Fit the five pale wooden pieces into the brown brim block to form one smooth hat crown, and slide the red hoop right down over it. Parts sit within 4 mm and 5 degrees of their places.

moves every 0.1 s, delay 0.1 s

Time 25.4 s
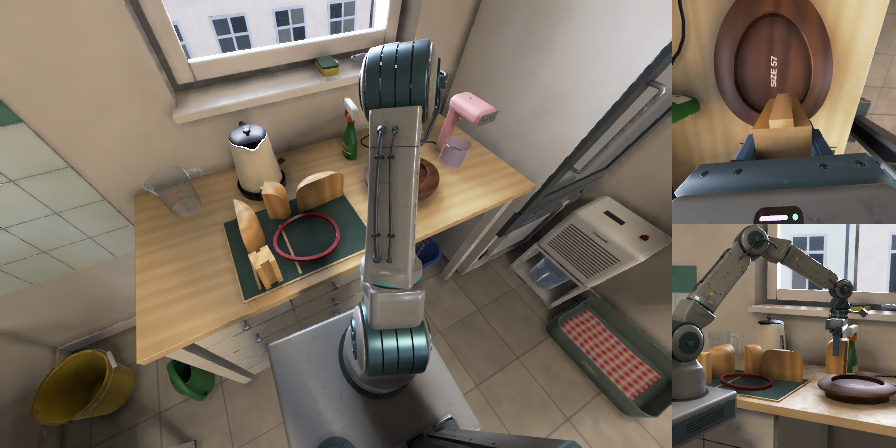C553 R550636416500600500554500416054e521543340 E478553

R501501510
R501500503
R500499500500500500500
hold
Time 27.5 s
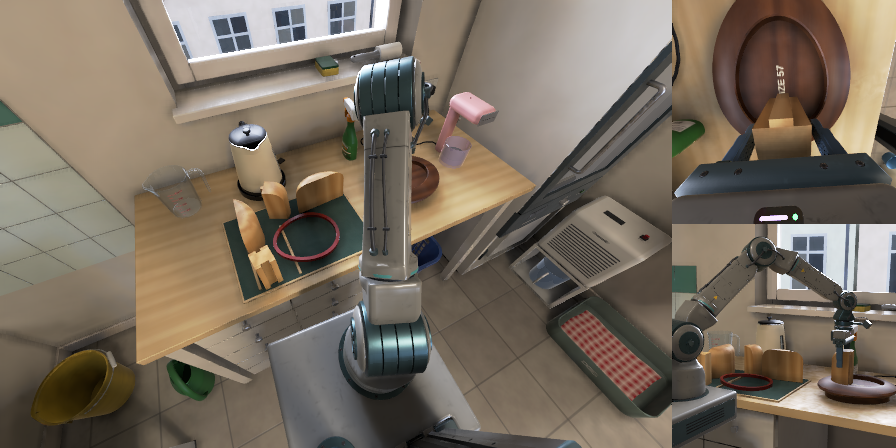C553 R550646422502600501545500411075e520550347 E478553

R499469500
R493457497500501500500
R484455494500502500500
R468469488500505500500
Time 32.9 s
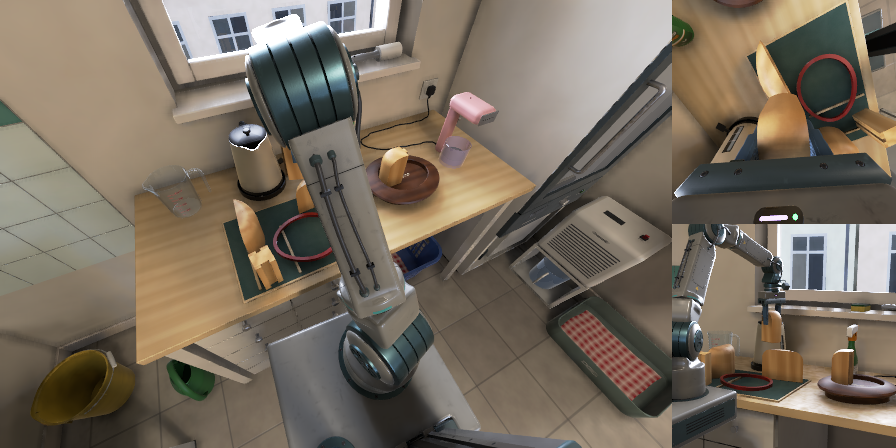C553 R475615399501600501512501401053e491532315 E478553

R556492520500492500500
R556493519500492500500
R556493520500493500500
R556492520500493500500
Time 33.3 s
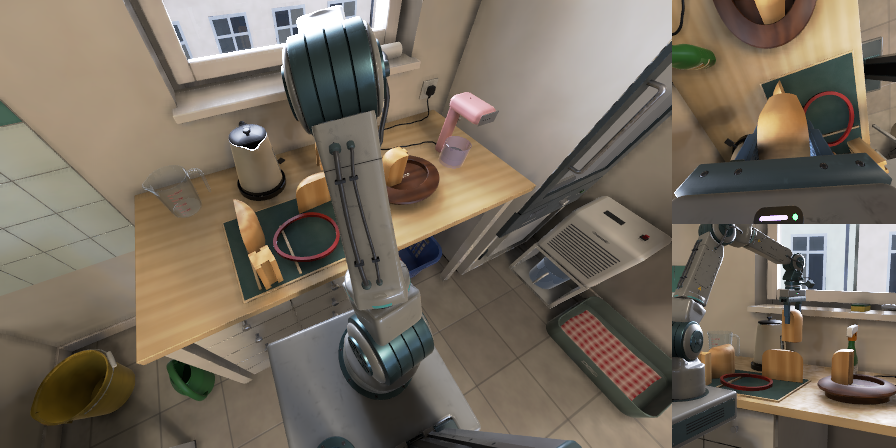C553 R498612407501600501523500403053e499532321 E478553

R556492520500492500500
R557493519501492500500
R557494520501493500500
R557495520500493499500
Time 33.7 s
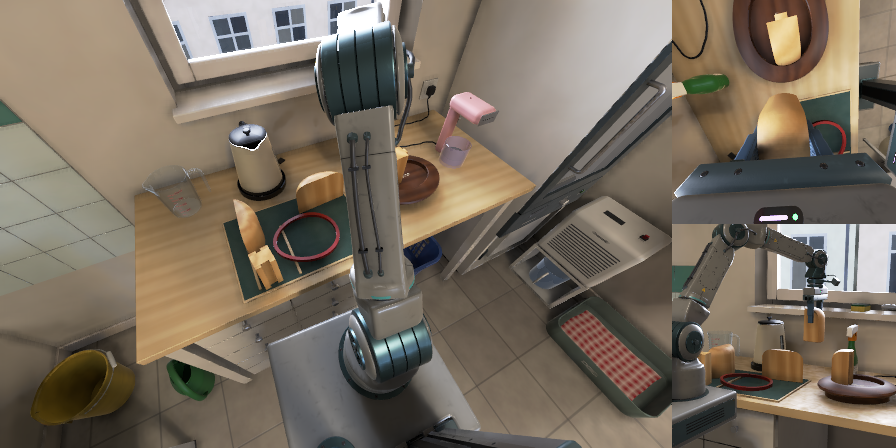C553 R518610414501600501533500405053e507535328 E478553

R556498520500493499500
R556499520500493500500
R557499519501495500500
R557499519501497500500
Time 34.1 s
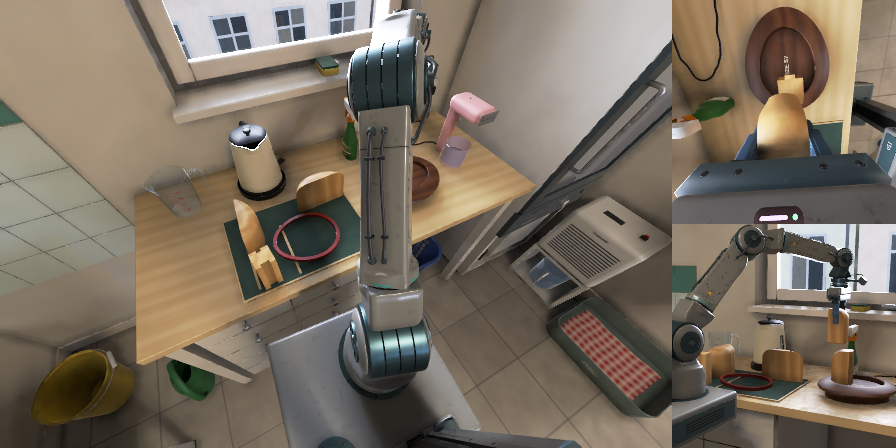C553 R545608424501600500543500410053e517541338 E478553

R556500519
R554504519
R544521515
R531539511
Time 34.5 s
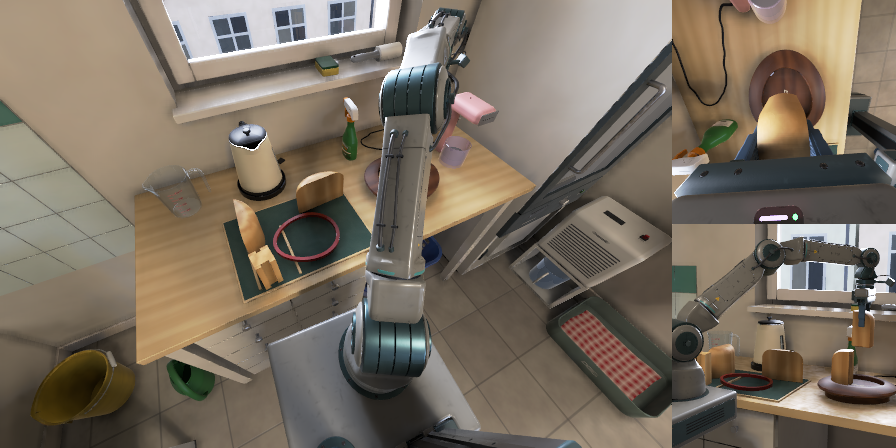C553 R565609430501600501544500410053e531552349 E478553

R517551506
R509553503
R505545501
R503531501
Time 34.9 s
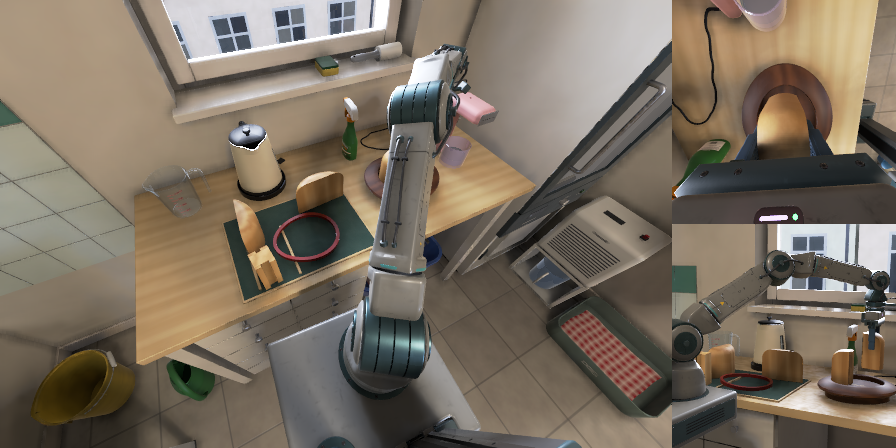C553 R574630434501600501545500410053e536561354 E478553

R501515500
R500505500
hold
hold
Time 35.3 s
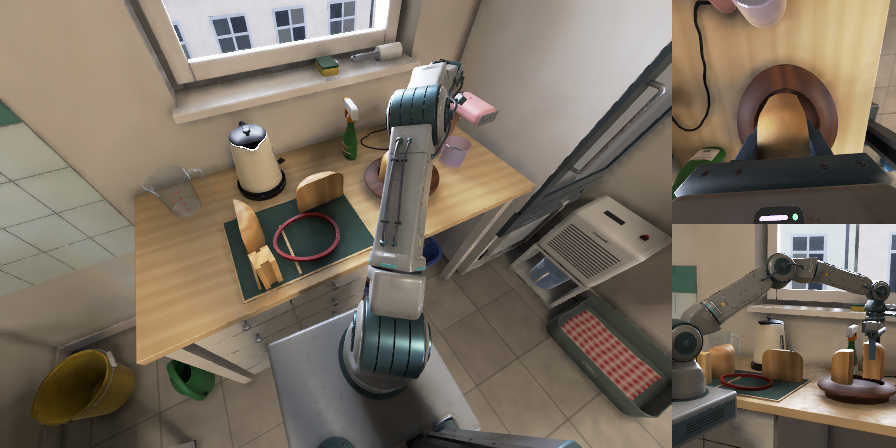C553 R575636434501600501545500410053e536563356 E478553

hold
R501506499
R501514499
R502519499
R502518500
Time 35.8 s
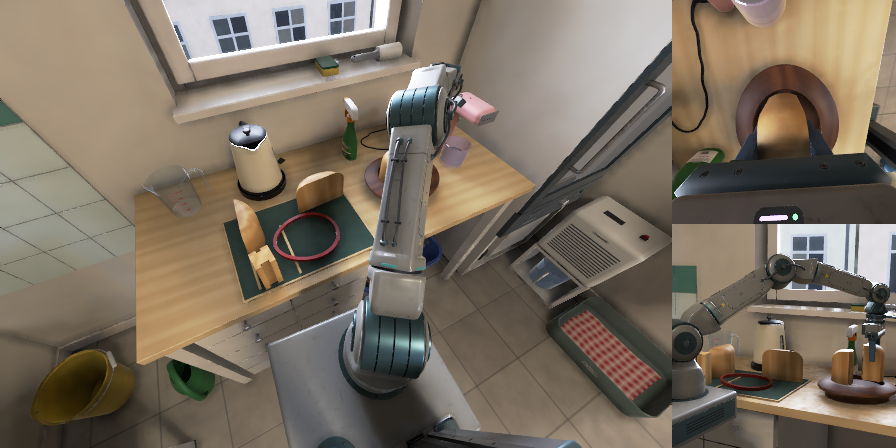C553 R575639434501600501545500410053e536564356 E478553

R501514500
R500508501
R500503500
hold
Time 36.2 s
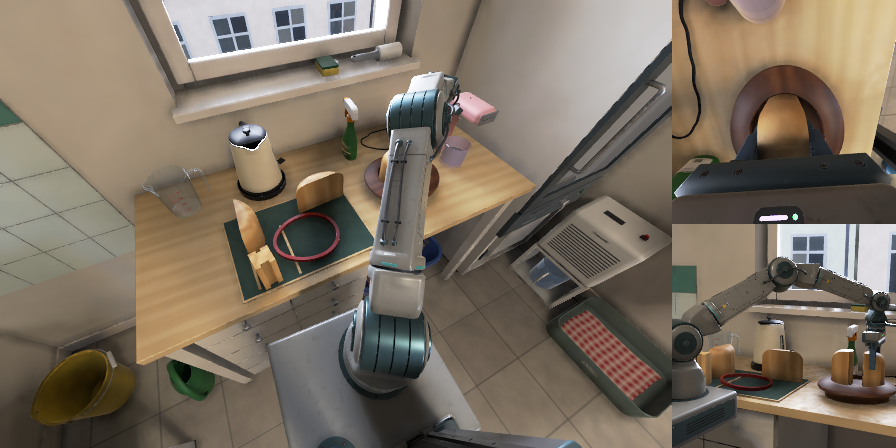C553 R576645434501600501545500410053e536566357 E478553

hold
R500502500500500500520
hold
R500501500
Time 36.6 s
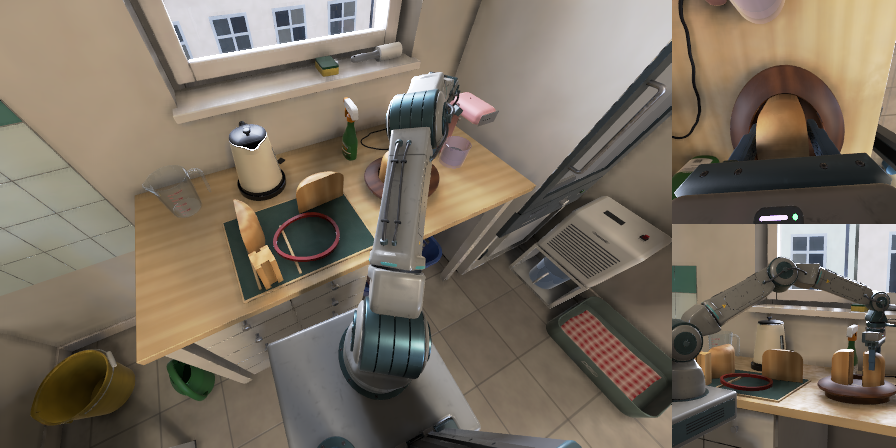C553 R576646434501600501545500410073e536566357 E478553

hold
R500492500
R500479500
R497464499
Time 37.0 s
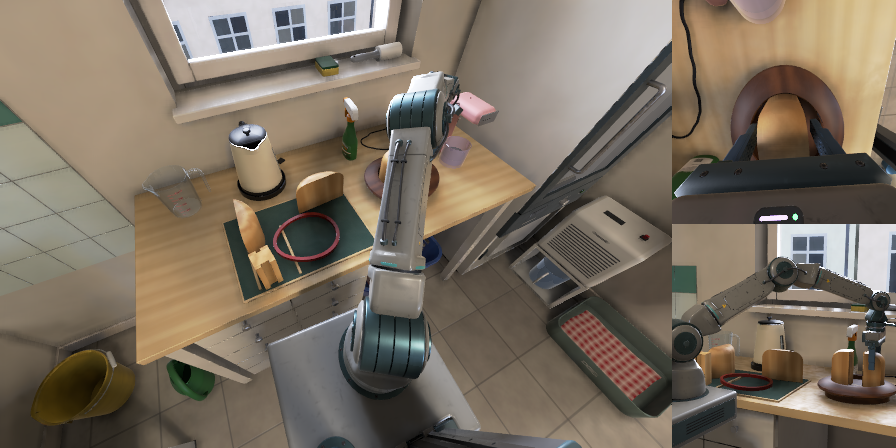C553 R576645434501600501545500411073e536566357 E478553

R491455497
R477462493
R461479488499499499500e471475486
R449493485499498499500e464474484
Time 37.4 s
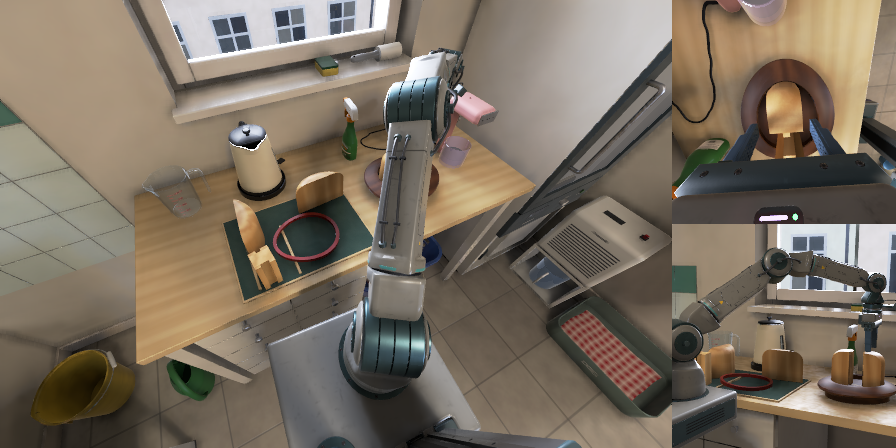C553 R569629432501600501544500410073e534559353 E478553

R446499484500497500500e466475482
R447500483
R447500483499498500500
R446500484499498500500
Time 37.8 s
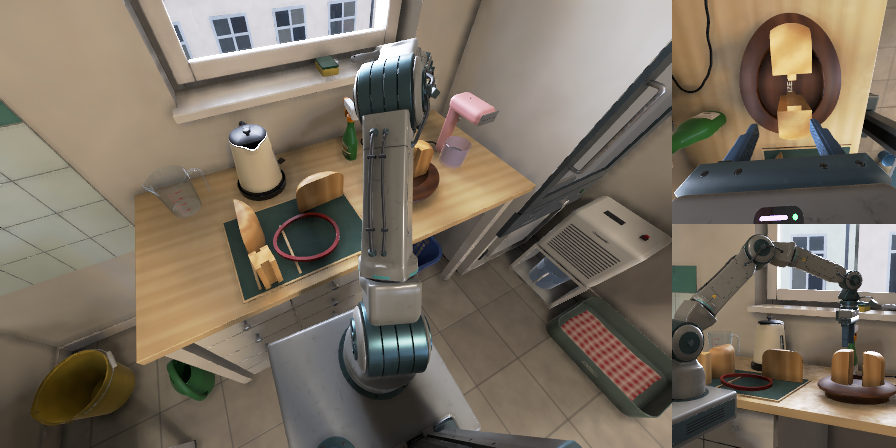C553 R548628426502600501547500412073e520548346 E478553

R446502485500498500500
R448504484500498500500
R447506484
R447508484499498500500
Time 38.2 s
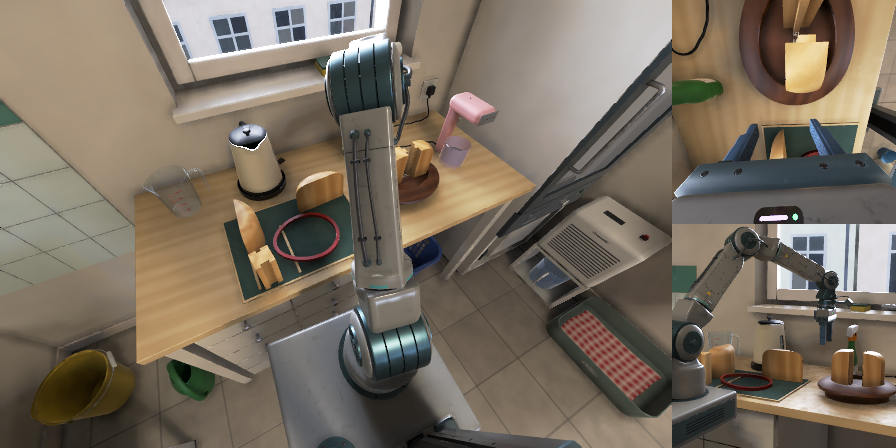C553 R526629419502600501550500413073e510542338 E478553

R447508484
R448508484500498500500
R448508484500498500500
R448509484500498500500
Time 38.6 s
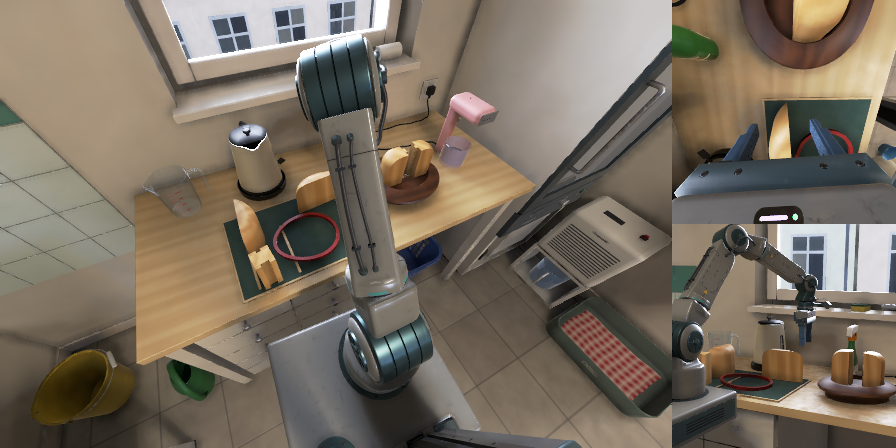C553 R505632413502600501552500415073e501539332 E478553

R449510484500498500500
R456509486
R468508490500499500500
R481506495
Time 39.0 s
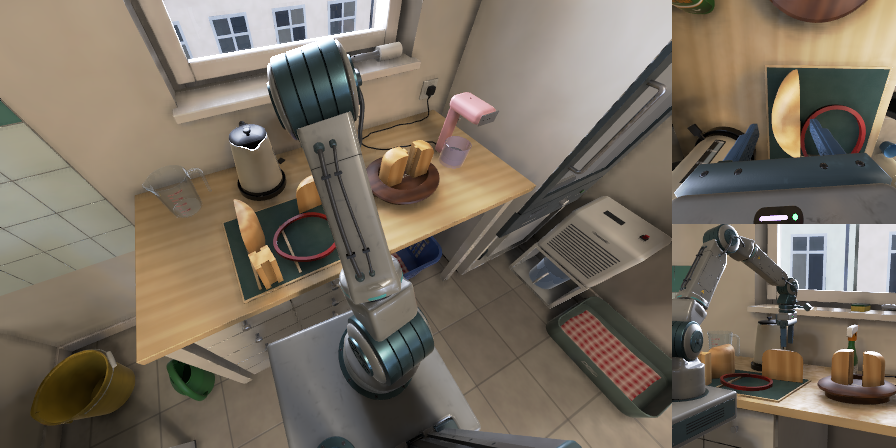C553 R487636407502600501554500416073e493539328 E478553

R492504498499499501500
hold
R500500500
hold
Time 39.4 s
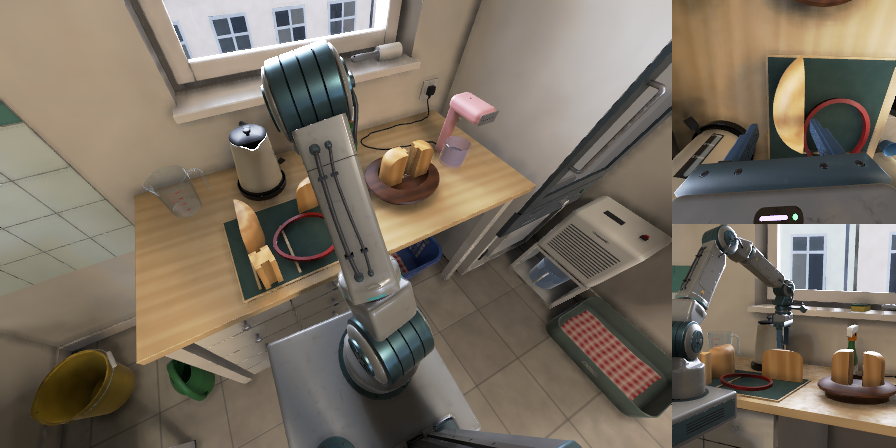C553 R482638406502600500555500416073e491540328 E478553

hold
hold
R506508499501503500500
R510517499501505499500
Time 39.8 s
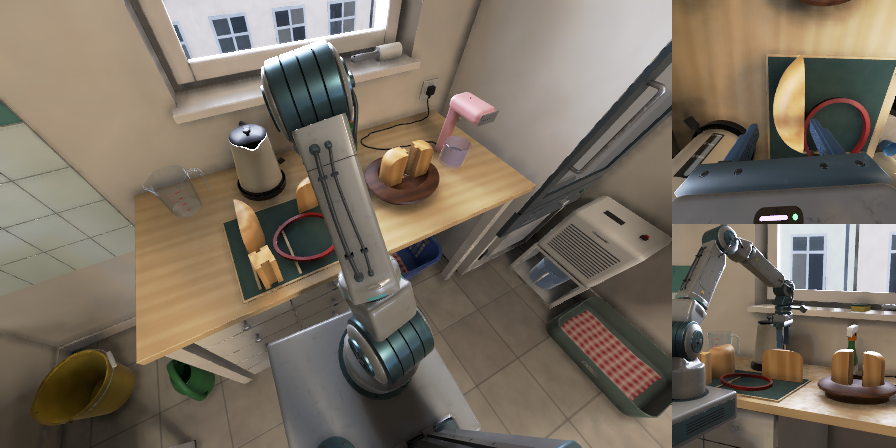C553 R482638406501600500555500416073e491540328 E478553

R509524500
R504526501
R501528500
R500527500
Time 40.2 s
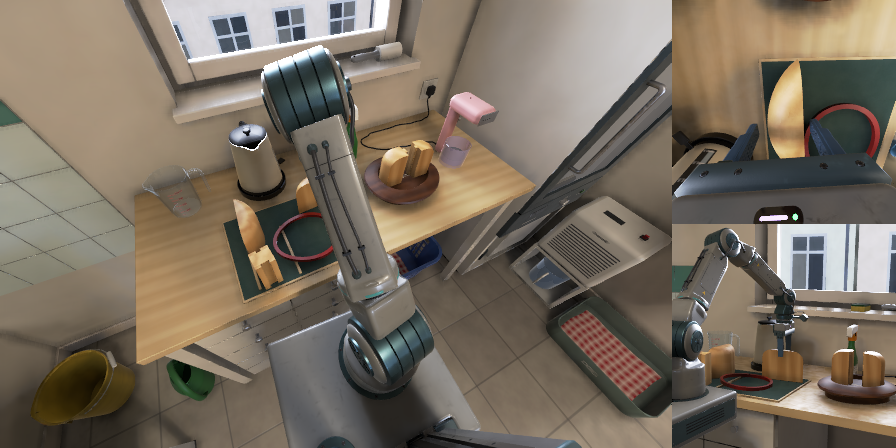C553 R485648406502600501551500414073e490542330 E478553

R500524500
R500518500
R500510500
hold
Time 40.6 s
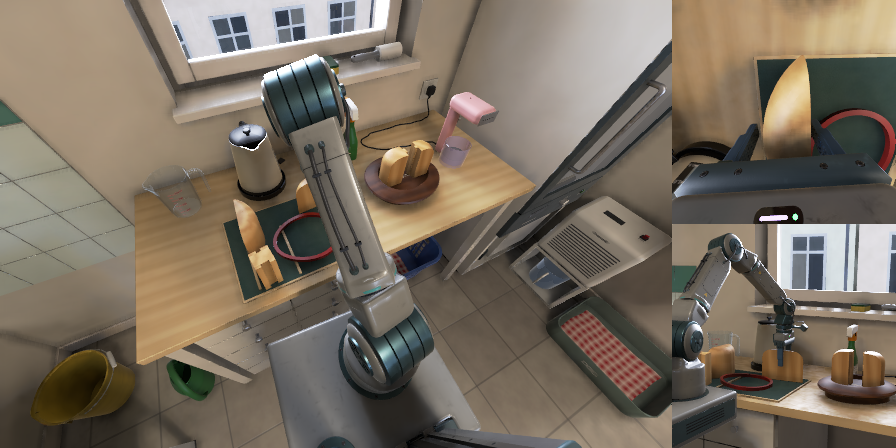C553 R484657406502600501551500414073e489546334 E478553

hold
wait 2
R500499500500500500460
R500500500500500500460
R500500500500500500460
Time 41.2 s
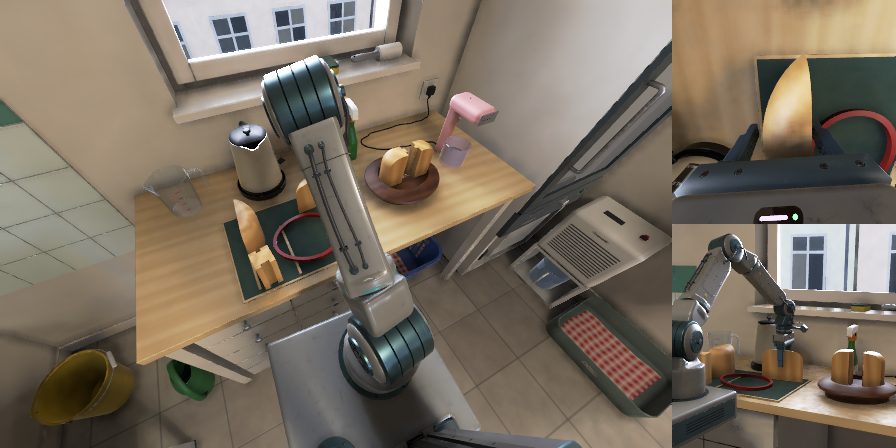C553 R484657406502600501551500414073e489546335 E478553

R500500500500500500490
R501498500500500500490
R504485502500500500490
R509470505
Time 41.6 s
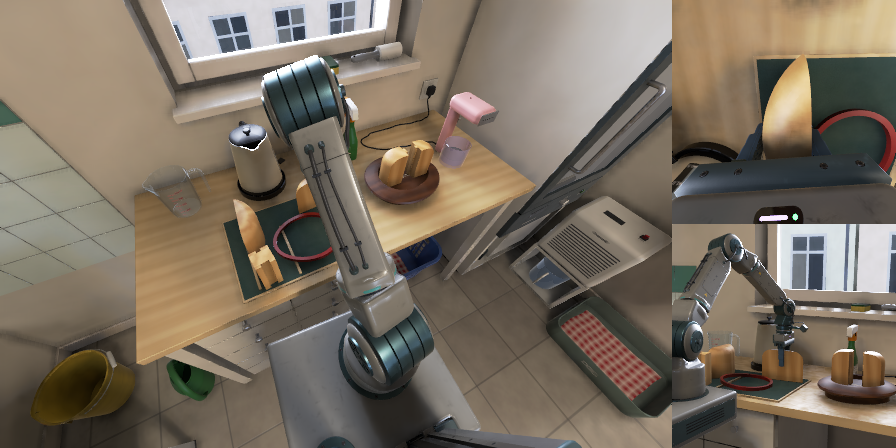C553 R485656406502600501551500414051e489546334 E478553

R523462512500501501500
R537464519
R547469525500502500500
R549473526
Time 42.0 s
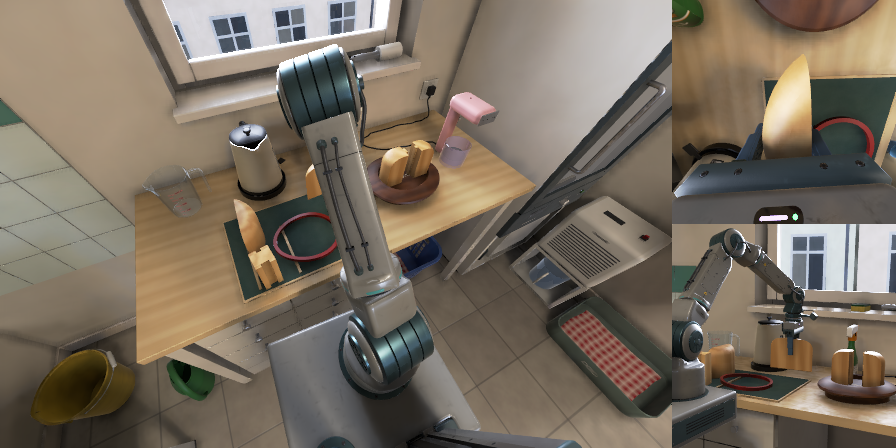C553 R495642412502600501550500414051e494542333 E478553

R549476525
R550478526500501500500
R551479527500502500500
R551480527501502500500
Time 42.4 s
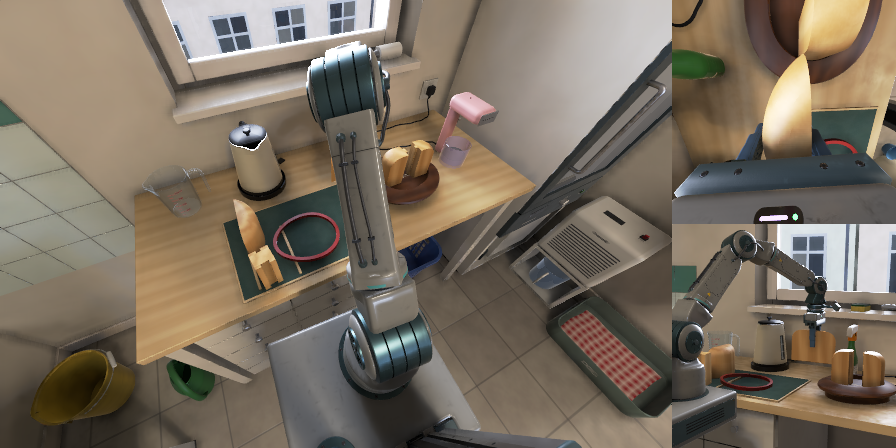C553 R516633422502600500549499413051e503544339 E478553

R551485526501502500500
R552490527
R553496528500502500500
R553500527
